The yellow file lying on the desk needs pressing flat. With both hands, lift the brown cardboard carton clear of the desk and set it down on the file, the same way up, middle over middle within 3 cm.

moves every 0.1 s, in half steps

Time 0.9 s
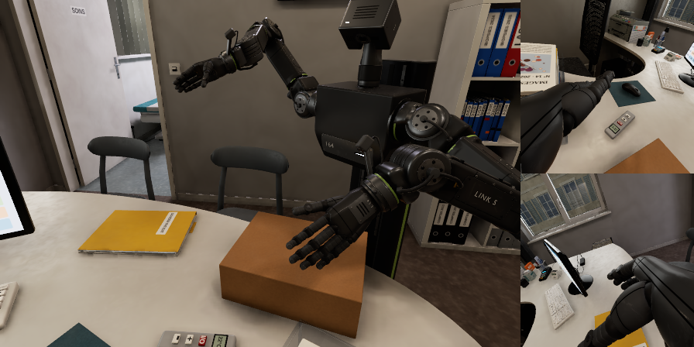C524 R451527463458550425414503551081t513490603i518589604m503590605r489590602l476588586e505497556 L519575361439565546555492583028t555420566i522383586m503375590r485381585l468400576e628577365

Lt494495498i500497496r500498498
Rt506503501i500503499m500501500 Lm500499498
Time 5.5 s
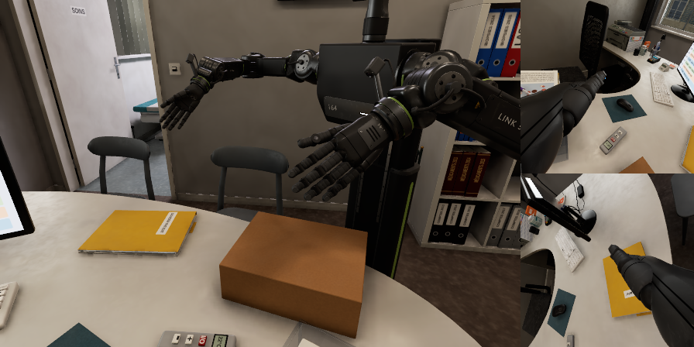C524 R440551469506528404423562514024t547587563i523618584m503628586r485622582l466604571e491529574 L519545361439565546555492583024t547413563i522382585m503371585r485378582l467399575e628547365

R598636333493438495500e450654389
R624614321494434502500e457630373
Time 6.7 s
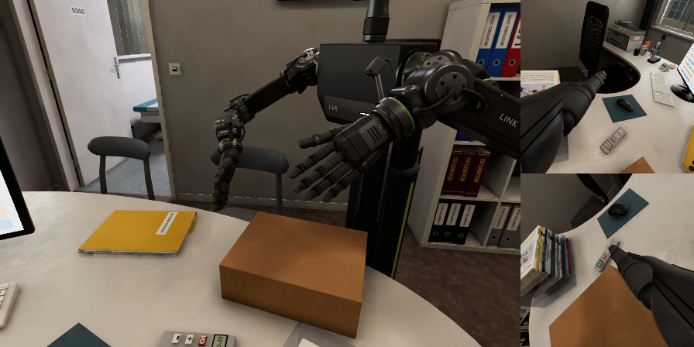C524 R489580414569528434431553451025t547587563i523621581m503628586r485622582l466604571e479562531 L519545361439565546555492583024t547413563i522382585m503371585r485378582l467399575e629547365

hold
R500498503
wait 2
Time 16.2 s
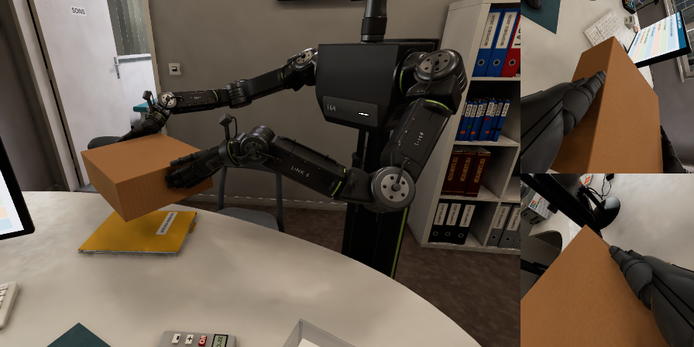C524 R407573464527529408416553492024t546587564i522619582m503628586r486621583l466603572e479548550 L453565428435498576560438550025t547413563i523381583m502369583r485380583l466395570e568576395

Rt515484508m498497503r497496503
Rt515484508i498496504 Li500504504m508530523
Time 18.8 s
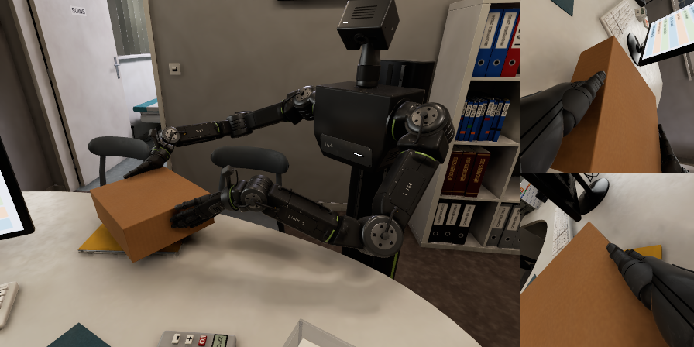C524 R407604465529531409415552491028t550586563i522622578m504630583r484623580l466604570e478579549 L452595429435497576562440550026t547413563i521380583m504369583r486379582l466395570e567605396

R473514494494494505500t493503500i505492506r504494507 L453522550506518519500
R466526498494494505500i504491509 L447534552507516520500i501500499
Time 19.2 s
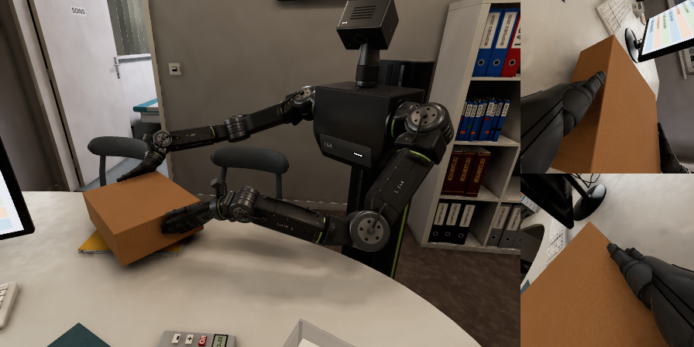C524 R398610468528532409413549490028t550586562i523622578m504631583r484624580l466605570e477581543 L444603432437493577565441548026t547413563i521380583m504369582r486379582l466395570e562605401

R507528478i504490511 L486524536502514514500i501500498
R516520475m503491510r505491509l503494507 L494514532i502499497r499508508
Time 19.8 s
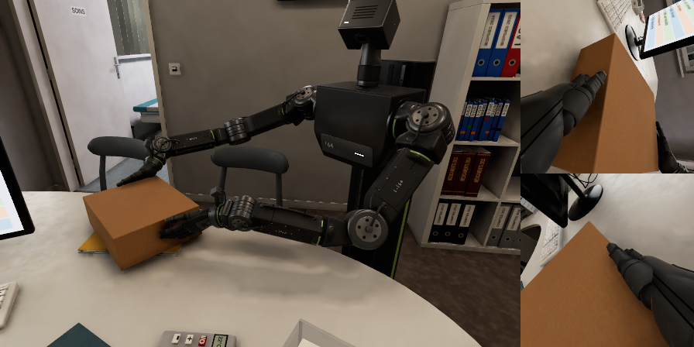C524 R397614469527533409412547491028t550586562i523622579m504630584r486622581l467603571e477583539 L443607433438491578567442547028t547413563i524377577m508368582r489378582l466395570e561605403

Rt490503500i502487512m502490510l502493507 Li499503504
R520502469492494497500i502487513m501490510r504490510l502493507 Li499503505
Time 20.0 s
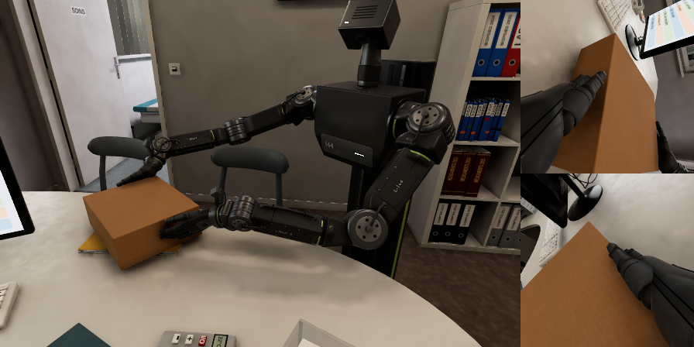C524 R397614469526533410412547492027t550586562i523622579m504630585r486622581l467603571e477583539 L443607433438491578567442547027t547413563i523380580m508368582r489378581l466395570e561605403

Ri502487513m501490510 Lr495509508
Rt489503501 Lm499530524
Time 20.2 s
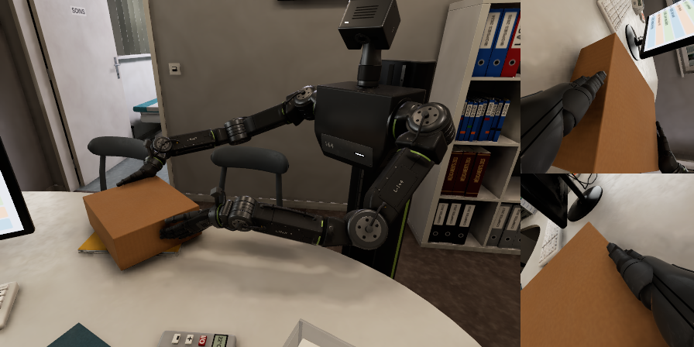C524 R397614469526534409412546492027t550586562i523622580m504629585r486622582l467603572e477583539 L443607433438491578567442547027t547413563i523380581m508368581r489378581l466395570e561605403

Ri502488512m501490510 Lr494509509
R517500474 L498500515i499501501m498530524r493509509
R511500482t489504500r503491509 L503504497
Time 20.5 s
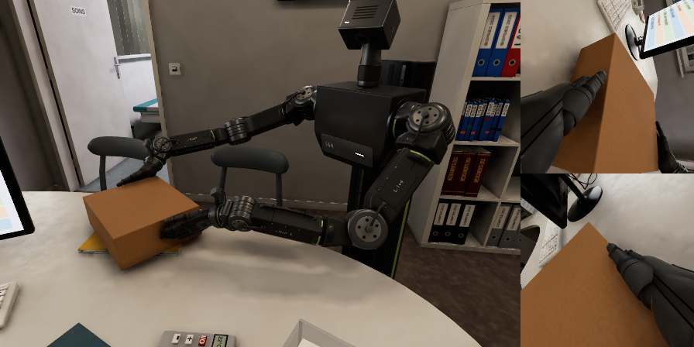C524 R397614469526534409412546492027t550586563i523621580m504629585r486621582l467603572e477583539 L443607433438491578567442547026t547413563i523380581m508368582r489378582l466395570e561605403

R504500489t488504500i501487512 L508508479i499501502m497530524r492509509
R496500498t487504500m501490509 L515510465i500499500m497529522r492507507
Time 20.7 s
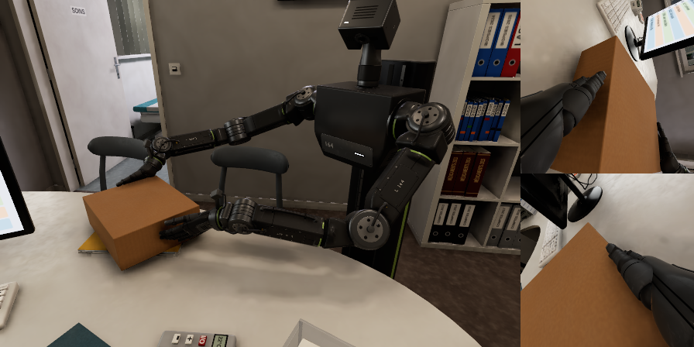C524 R396614470526533409412546492026t550585563i523620582m504628587r486620584l467601573e476583538 L444608430438491578568443547023t547413563i522380582m506374589r484384587l466395570e561605401

R488496511t486505500r503493507 L530504455m497525517r496506505e523494463
R482488524t487504500i501491508r503494505l501496503 L547494450m497521512r502497497e539500457
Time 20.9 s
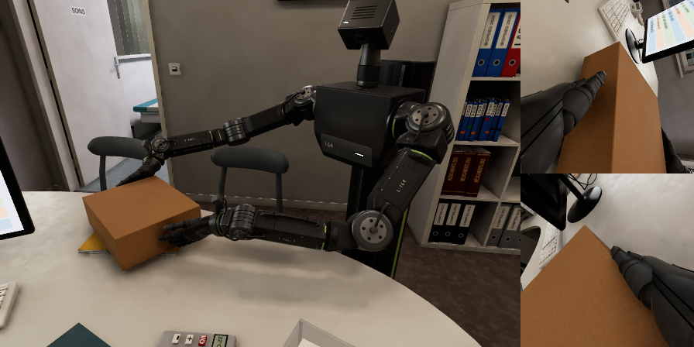C524 R395615471527532409412547490017t540589563i524614587m505622592r487615588l468597577e476583536 L445610426439492579569445547016t547413563i522379582m504389601r480387591l466395570e563604398

R484466536t501500500m500494505r501496503l499502498 L562470453r504494494
R489440547t505499500i499497503m499503498r498505496l498505495 L569446460i500500499m500486492r504493494
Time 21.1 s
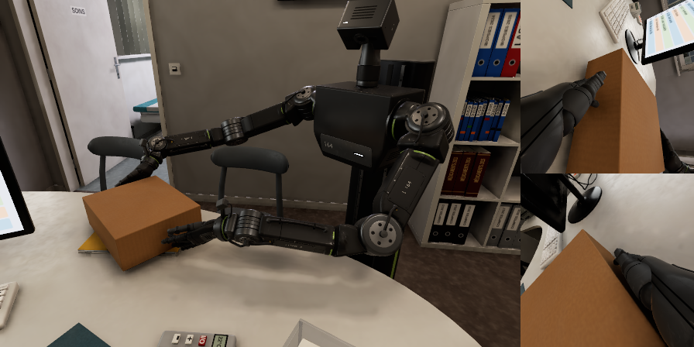C524 R393613473529530409413548488012t538590563i524609592m505619595r489612591l468597578e474581534 L449608422441490580570445545011t547413563i522379582m503400606r483384588l466395570e567604393

R501418550t505499500i499508494m499507494r497507493 L566422481m501477486r502494494
R516404548t503499500i498510490m499508492r497506494l499504497 L558408502m501479485
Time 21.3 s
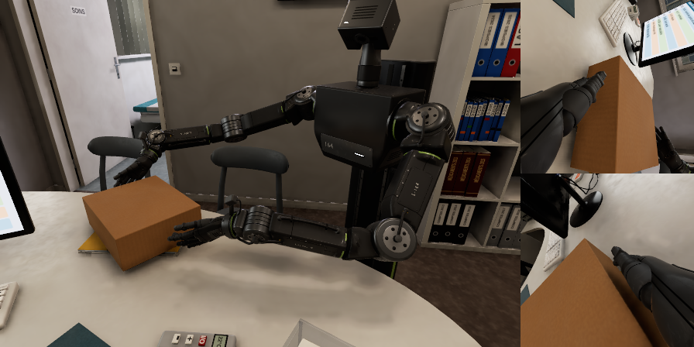C524 R392607477529530409413548488016t543589563i524611591m504622592r487617587l467601574e474578537 L455602419441490580570445545018t547413563i522380581m503385599r485380584l466395570e572604389

R530398543t502499500i499509491m499506493r499504495 L551400519m501489490
R537396542l500501499 L549398526m500493493
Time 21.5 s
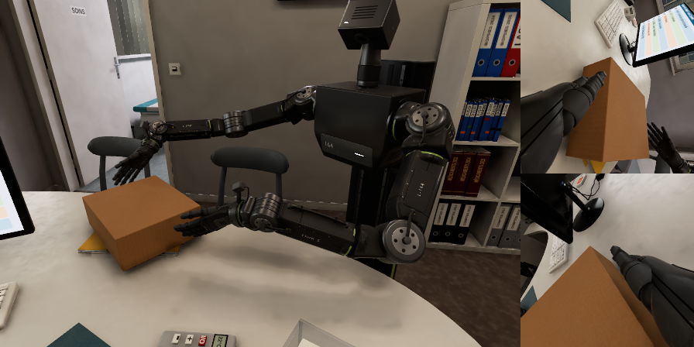C524 R394598481529530409413548488021t544588563i522617585m504627588r485620584l467603572e475576544 L459594421442490580571445544023t547413563i522379581m504376591r485378582l466395570e575604387

R537406536t502499500i500503496r500502498l500501499 L545406527i500500501m500495495
R533418532t502499500m500501500 L540420524
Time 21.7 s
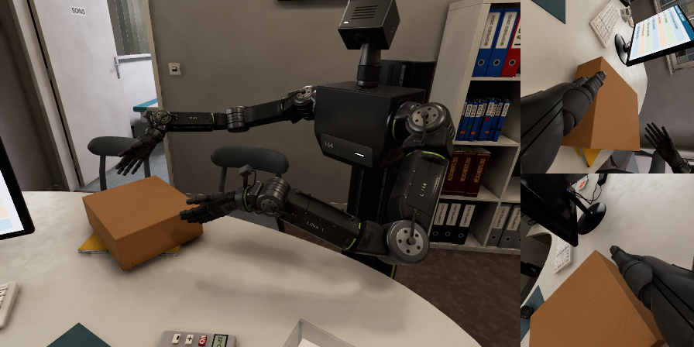C524 R397590485529530409413548488023t545588563i522619584m504628586r486621582l467602573e477573551 L463586423442490581571445544025t547413563i522379581m504372587r485378582l466395570e576604386

R524444521i500500499 L529442517
R515468511l500501498 L516468509
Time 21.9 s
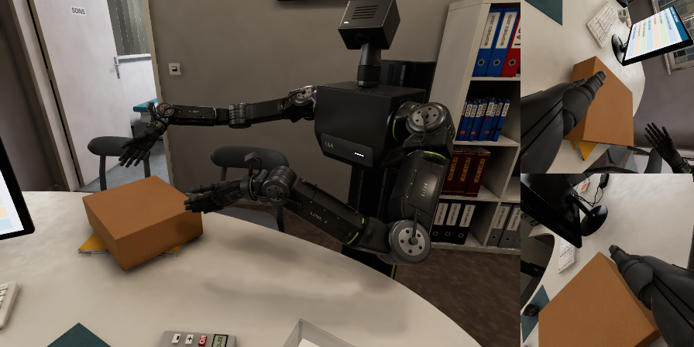C524 R399585487529530409413548488024t546587563i522618584m504629585r485622582l467603572e478570555 L466581425442490581571445544025t547413563i522379581m504371586r485378582l466395570e576603386

Ri500500499
Ri500503496
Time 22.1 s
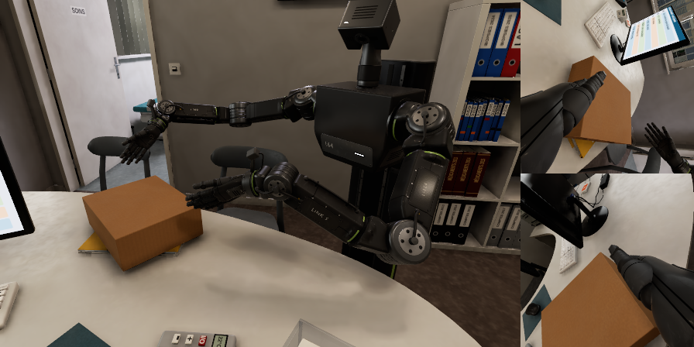C524 R400583488529530409413548488023t546587563i522617586m504629586r485622582l467603572e479570555 L467579426442489581571445544025t547413563i522379582m504371586r485378582l466395570e576603386

Rl500501499
hold
hold
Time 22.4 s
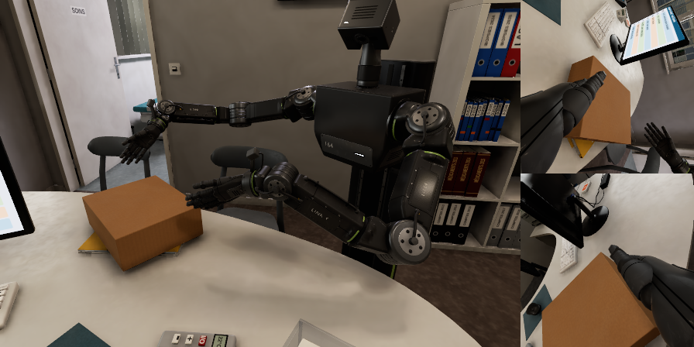C524 R400583488529529409413548487024t546587563i522618585m504629586r485622582l467604571e479570555 L467579425442489581571445544025t547413563i522379582m504371586r485378582l466395570e576603385

Rl499501498
L504498499
R504496499 L506498498
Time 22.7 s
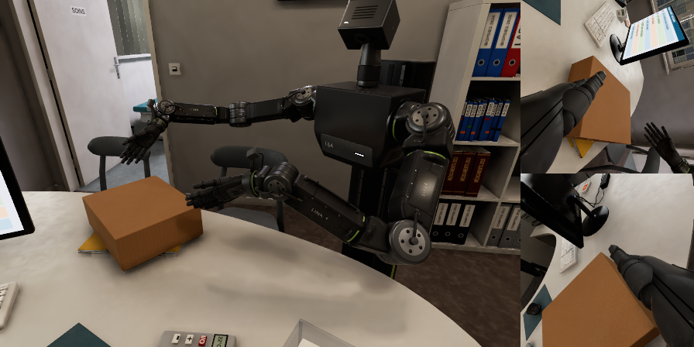C524 R400583488530529409413548487024t546587563i522618585m504629586r485622582l466603572e479570555 L467579425442489581571445544025t547413563i522379582m504371586r485378582l466395570e576603385

Rl500501499
Rl500501499
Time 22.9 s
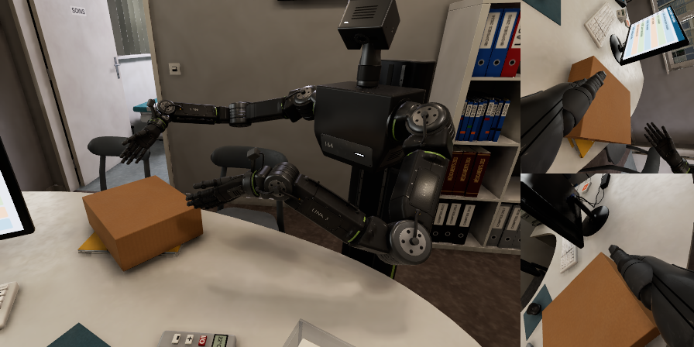C524 R400583487530529409413548487024t546587563i522618585m504629586r485622582l466603572e479570555 L467579425442489581571445544025t547413563i522379582m504371586r485378582l466395570e576603385

hold
Rl500501498
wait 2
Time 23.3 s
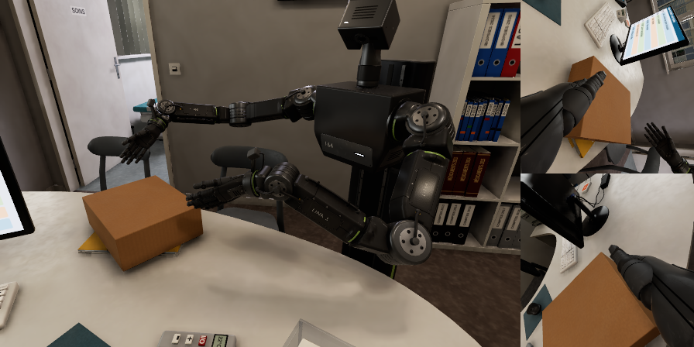C524 R400583487530529409413548487024t546587563i522618585m504629586r485622582l467603572e479570555 L467579425442489581571445544025t547413563i522379582m504371586r485378582l466395570e576603385

Rl500501499
Rl500501499
hold
Rl500501498
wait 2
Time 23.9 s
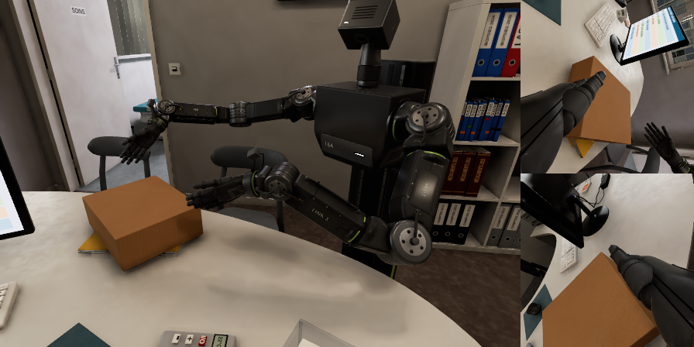C524 R400583487530529409413548487024t546587563i522618584m504629586r485622582l467603572e479570555 L467579425442489581571445544025t547413563i522379582m504371586r485378582l466395570e576603385

Rl500501499
Rl500501499
hold
Rl499501498
hold
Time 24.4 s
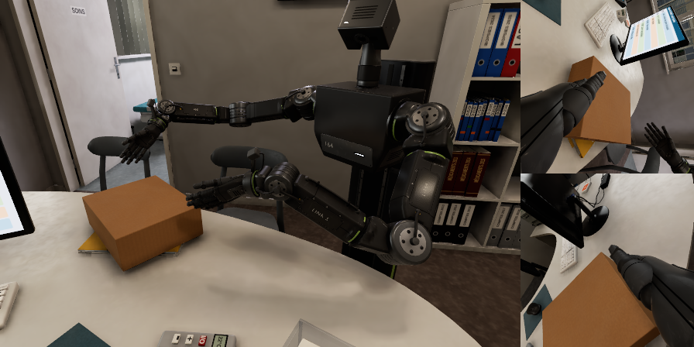C524 R400583487530529409413548487024t546587563i522618584m504629586r485622582l467604571e479570555 L467579425442489581571445544025t547413563i522379582m504371586r485378582l466395570e576603385

hold
Rl500501499
Rl500501499
hold
Ri500500499l500501499
hold
Ri500500499
Ri501503496
hold
hold
Ri500503496
done
